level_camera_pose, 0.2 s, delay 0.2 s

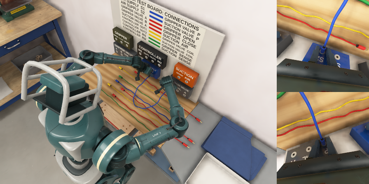R 200 1026 792, 21 86 46, -73 -17 66, 24. L 72 1026 909, 45 86 26, -72 18 67, 24. Base. Camera 1105, -1 81 59, 100 1 0
R550756448521586546427483566024 L518756477545586526428518567024 B500500500

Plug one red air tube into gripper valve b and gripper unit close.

R550749442525586544432484571024 L513750476545585527427517566031
